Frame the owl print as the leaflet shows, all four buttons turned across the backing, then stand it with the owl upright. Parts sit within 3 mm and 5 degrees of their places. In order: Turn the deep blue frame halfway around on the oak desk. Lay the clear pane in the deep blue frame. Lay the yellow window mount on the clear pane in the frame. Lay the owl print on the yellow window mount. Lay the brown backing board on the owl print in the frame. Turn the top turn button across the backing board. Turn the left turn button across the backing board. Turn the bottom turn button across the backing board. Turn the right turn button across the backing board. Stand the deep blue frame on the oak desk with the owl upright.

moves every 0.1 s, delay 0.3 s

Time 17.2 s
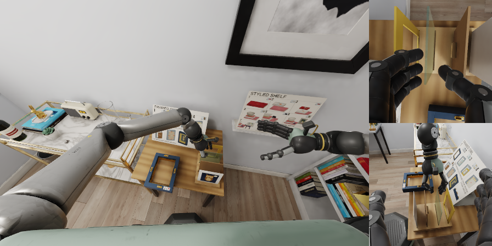C549 R578606319411535528528493596126t500425645i523574647m500574647r477574647e636586221 L531666340541591504484512402022t500520645i523481646m500481647r477481647e433590312

L498499499
hold
hold
L501504500m500501500
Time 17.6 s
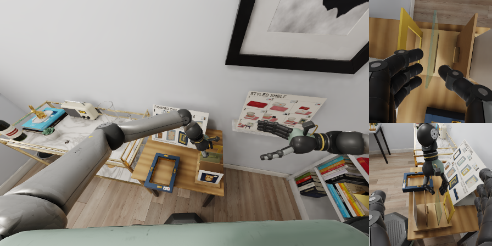C549 R578606319411535528528493596126t500425645i523574647m500574647r477574647e636586221 L532666340542591506487512402022t500520645i523481646m500481647r477481647e433591312

L504511502t500496499i500501500m500503499r500503499
L507515501501500500500t500500501m500502500r500502500
L508517500t500496501i500504501m500505500r500505500
L506516499t500496500m500505500r500504500
L505513498t500495500i500504500m500505500r500505500
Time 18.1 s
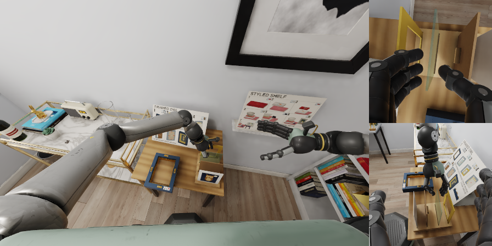C548 R578606319411535528528493596126t500425645i523574647m500574647r477574647e637586221 L533670341542591506487512402019t500519644i523481646m500483647r477482646e436593311

L502508499t500494500i500506500m500505500r500505500
L500503498t500495500i500506500m500505500r500505500
Lt500495500i500505500m500505500r500505500
L499499499t500495500i500506500m500506500r500505500
